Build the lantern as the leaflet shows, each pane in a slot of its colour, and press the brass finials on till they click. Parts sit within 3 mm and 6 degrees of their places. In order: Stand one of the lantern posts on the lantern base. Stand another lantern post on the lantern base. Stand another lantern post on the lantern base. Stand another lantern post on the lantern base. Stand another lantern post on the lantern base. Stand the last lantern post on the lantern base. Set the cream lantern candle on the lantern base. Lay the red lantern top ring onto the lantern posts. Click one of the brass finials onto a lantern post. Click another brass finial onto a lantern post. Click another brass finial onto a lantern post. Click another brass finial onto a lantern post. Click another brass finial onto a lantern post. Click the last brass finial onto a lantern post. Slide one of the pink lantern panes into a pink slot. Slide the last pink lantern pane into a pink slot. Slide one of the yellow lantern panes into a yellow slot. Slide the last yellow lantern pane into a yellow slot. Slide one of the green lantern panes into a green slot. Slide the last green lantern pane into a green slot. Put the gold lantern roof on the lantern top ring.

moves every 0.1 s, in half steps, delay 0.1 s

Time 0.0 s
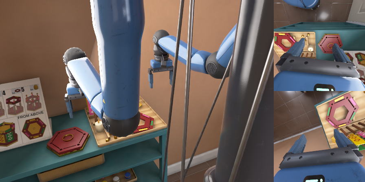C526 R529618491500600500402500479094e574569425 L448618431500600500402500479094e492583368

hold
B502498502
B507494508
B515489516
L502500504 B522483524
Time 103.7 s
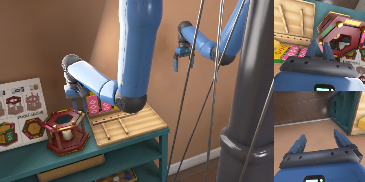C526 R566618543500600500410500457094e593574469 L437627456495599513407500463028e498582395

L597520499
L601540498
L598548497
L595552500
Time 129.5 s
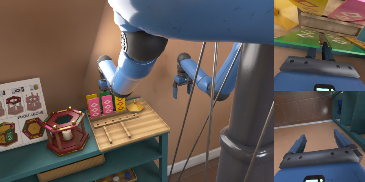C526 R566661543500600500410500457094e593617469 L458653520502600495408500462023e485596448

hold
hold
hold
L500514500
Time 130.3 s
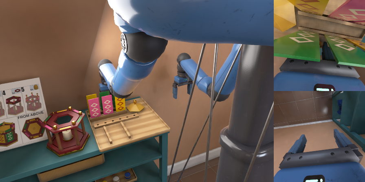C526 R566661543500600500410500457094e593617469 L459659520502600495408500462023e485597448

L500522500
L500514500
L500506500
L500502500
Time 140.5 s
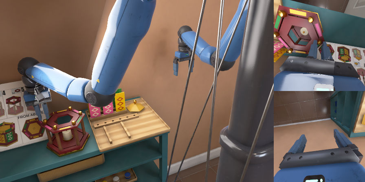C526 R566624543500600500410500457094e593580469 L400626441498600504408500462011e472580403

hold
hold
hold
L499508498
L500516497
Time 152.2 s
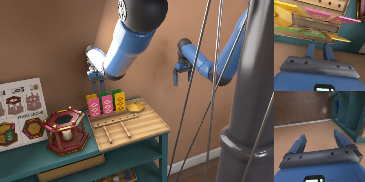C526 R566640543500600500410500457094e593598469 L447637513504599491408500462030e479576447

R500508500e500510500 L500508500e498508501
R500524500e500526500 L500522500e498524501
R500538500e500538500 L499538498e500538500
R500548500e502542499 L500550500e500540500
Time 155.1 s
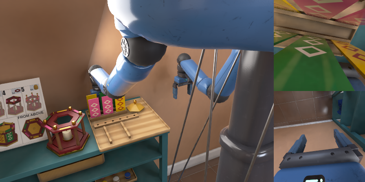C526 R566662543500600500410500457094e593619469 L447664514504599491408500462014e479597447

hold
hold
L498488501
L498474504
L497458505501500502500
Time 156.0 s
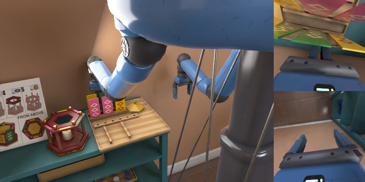C526 R566662543500600500410500457094e593619470 L446649515501600498408500462014e480599446

L502412496531500513500
L505410493534500514500
L512414490534502514500
L535426482534504514500
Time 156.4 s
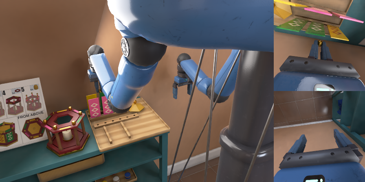C526 R566662543500600500410500457094e593619470 L447630514491597523408500462014e483608437

L560442472534506514500
L579466464530508512500
L594486460526510510500
L598502459525512508500
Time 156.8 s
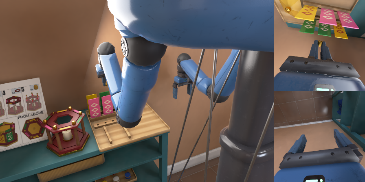C526 R566662543500600500410500457094e592619470 L458620509484589543406500466014e492618425

L597512457523512507500
L593524456525512505500
L590534455525512505500
L587540455525512505500
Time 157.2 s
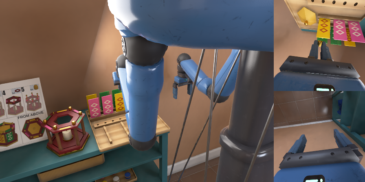C526 R566662543500600500410500457094e593619470 L482623498484576562403500475014e504627404

L583546453525512505500
L577554455527512504500
L570562459525510503500
L556574465524508504500
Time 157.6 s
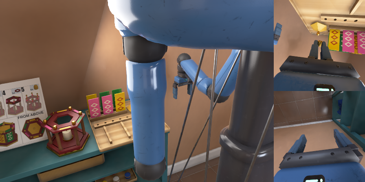C526 R566662543500600500410500457094e592619470 L500634488487562577401500483014e509628372

L541580472521506504500
L525572480517504502500
L511558488513502500500
L505542493508500501500
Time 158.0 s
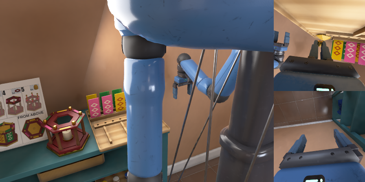C526 R566662543500600500410500457094e593619470 L507650482488550586401500487014e505623354

L502528496506500501500
L500516497
L499508498
L500502500
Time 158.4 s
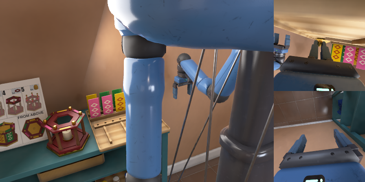C526 R566662543500600500410500457094e593619469 L508656482488547587401500487014e505622351

hold
hold
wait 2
L500508500503500500500
L500516500506500501500
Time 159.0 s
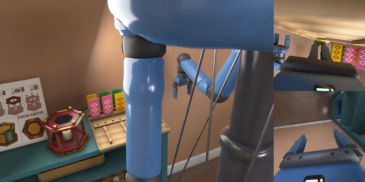C526 R566662543500600500410500457094e593619469 L508656482488547587401500487014e505622351

L500518497506500501500
L500518497
L500514500
L500510500
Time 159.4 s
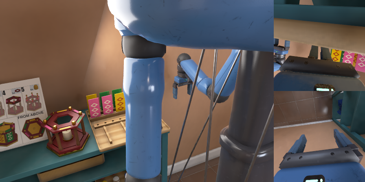C526 R566662543500600500410500457094e593619469 L508660482488544589401500487014e504622351

L500506500
hold
hold
L500500500500500500518
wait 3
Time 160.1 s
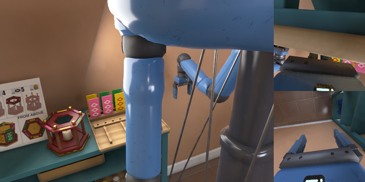C526 R566662543500600500410500457094e593619469 L508661482488544589401500487014e504622351

hold
hold
hold
hold
L500490500
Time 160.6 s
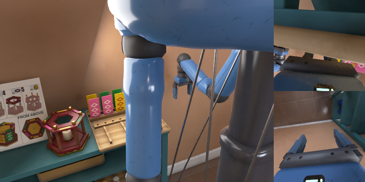C526 R566662543500600500410500457094e593619469 L508661482488544589401500487032e504622351

L500476500
L498466501492498499500
L498462501483494498500
L500466503473492496500
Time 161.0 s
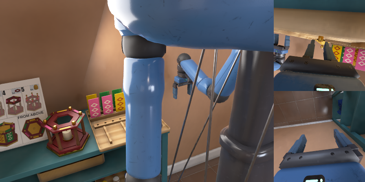C526 R566662543500600500410500457094e593619469 L508657482488546588401500486032e504622351

L498474501467492494500
L498482501465490492497
L499492498465490492500
L500500497464490493500
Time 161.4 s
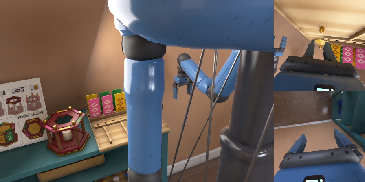C526 R566662543500600500410500457094e593619469 L507651482485565574402501479032e505625360

L501504494462490492500
L501506494464488491500
L499506496466488489500
L502506496466490489500
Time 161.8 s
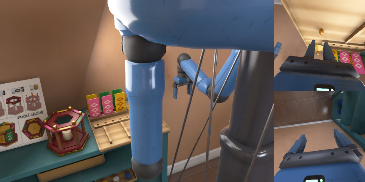C526 R566662543500600500410500457094e593619469 L507651481485584553404500472029e508628375

L502506496466490489500
L502504496471490490500
L502502496477492490500
L499502496482496494500
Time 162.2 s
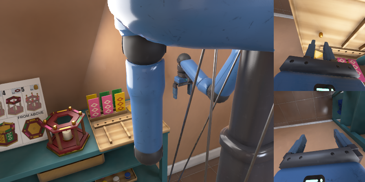C526 R566662543500600500410500457094e593619469 L508653480489595530407500464029e509629390

L500500497489498496500
L502500499493498498500
L502500499496498498500
hold
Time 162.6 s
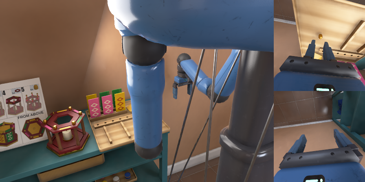C526 R566662543500600500410500457094e593619469 L508653480492598520407500462029e509628395

L500500500
hold
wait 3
L499512498
L499526496
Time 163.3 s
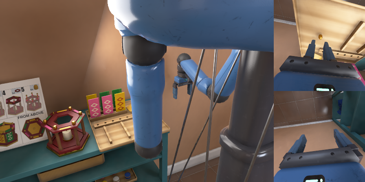C526 R566662543500600500410500457094e593619469 L508653480492598519408500462029e509628395

L499534496
L500534497
L499528498
L500520500
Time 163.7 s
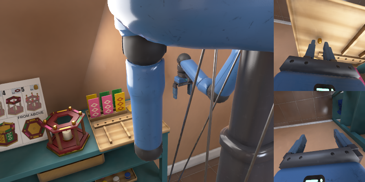C526 R566662543500600500410500457094e593619469 L508660479492598519408500462029e509629392

L500514500
hold
L500502500
L500500500500500500471
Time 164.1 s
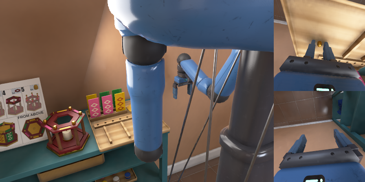C526 R566662543500600500410500457094e593619469 L508663479492598519408500462029e509629391

hold
L500500500
hold
hold
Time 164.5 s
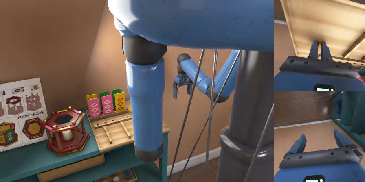C526 R566662543500600500410500457094e593619469 L508663479492598519408500462015e509629391

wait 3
R500496500 L500498497
R500488500e500490500 L500490497e500490500
R500478500e500478500 L500478500e501476502
R499468498e500466500 L501466502e500464503
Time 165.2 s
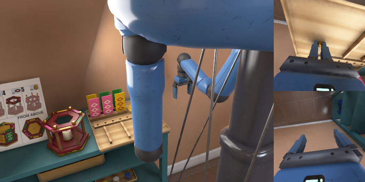C526 R566661543500600500410500457094e592619470 L508662479492598519408500462015e509628391

R500458497e500460500 L500458500e500460503
R502448499e500458500 L500450500e500458503
R500450500e500458503 L500450500e500458503
R500454500e498458501 L500454500e500458503
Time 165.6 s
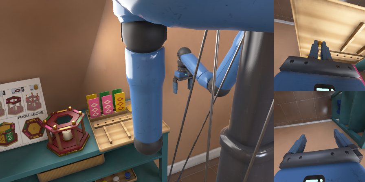C526 R566651543500600500410500457094e592610470 L508653479492598519408500462015e509620392

R500458500e500458500 L500456500e501458502
R500458500e500458500 L500458500e500458500
R500458500e500458500 L499458498e500458500
R500458500e500458500 L500458497e500458500
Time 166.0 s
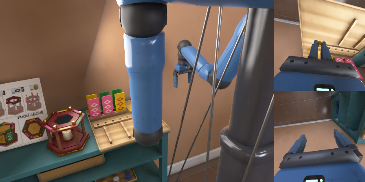C526 R566642543500600500410500457094e592601470 L508643479492598519408500462015e509610392

R500460500e500460500 L502460499e500458500
R500460500e500460500 L500462500e500460500
R500460500e500460500 L500460500e501460502
R500460500e500460500 L500460500e501460502
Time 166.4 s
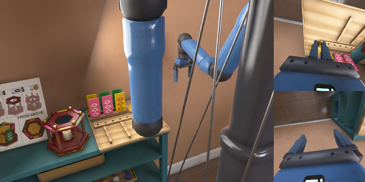C526 R566632543500600500410500457094e592592470 L508634479492598519408500462015e509601392

R500462500e500460500 L500460500e500460500
R500460497e502460499 L500460500e500460500
R500458497e500460500 L500458500e500460500
R500460500e500460500 L500460500e500460500
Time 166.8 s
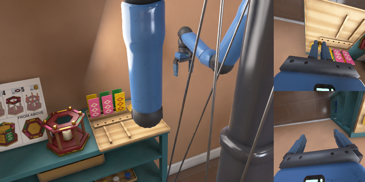C526 R566624543500600500410500457094e592583470 L508625479492598519408500462015e509592392

R500462500e500460500 L500462500e500460500
R500468500e502460499 L500468500e500460497
R500476500e500466497 L502478499e500466497
Re502482499 L500488497e500482497
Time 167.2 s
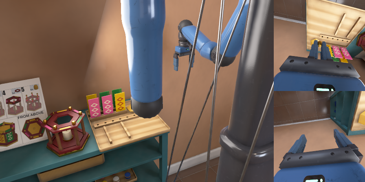C526 R566616543500600500410500457094e592574470 L508618479492598519408500462015e509583392

L499496498
hold
hold
hold
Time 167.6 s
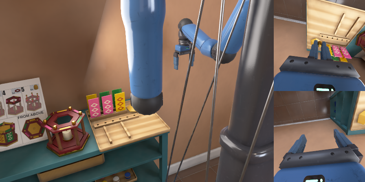C526 R566614543500600500410500457094e593572469 L508616479492598519408500462015e509581391

L490492498
L475488495
L444492489
L414498482
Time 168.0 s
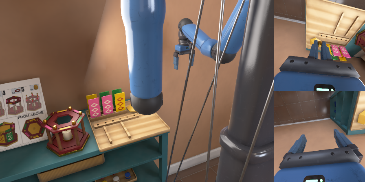C526 R566614543500600500410500457094e593572469 L505615479492598519408500462015e509581391

L397506481
L394510480
L393512479
L393514479
